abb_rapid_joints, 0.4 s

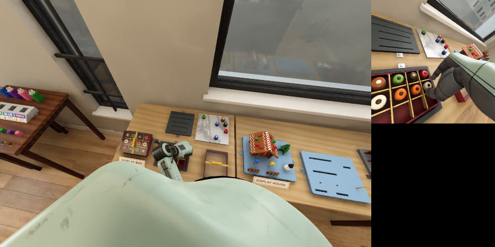R joints -70 -7 110 -36 -95 75, 318 305 64, 0 1 -100, 98 -19 -1, 17, tips 20 31 149, 20 81 150, 8 54 88, -13 49 79. Torso joints 747. Base. Head 44 56. Camera 81 49 915, 40 39 -83, 69 -72 0
MoveAbsJ [-69.5,-7.2,110.4,-36.1,-94.6,74.7], vmax, fine, tool0;
g_MoveTo 16.8;
Set_thumb [19.7,31.3,148.6];
Set_index [20.1,80.8,150.1];
Set_middle [8.2,53.5,87.9];
Set_ring [-13.4,48.7,79.5];
Set_torso [747.3];
Set_base [0.0,0.0,0.0];
Set_head [44.0,56.1];

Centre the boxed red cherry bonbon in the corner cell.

MoveAbsJ [-66.9,-3.4,108.1,-36.2,-94.4,71.6], vmax, fine, tool0;
g_MoveTo 16.5;
Set_thumb [20.0,31.5,148.6];
Set_index [20.0,80.5,150.1];
Set_middle [8.2,52.5,89.2];
Set_ring [-13.4,48.7,79.2];
Set_head [43.8,56.1];
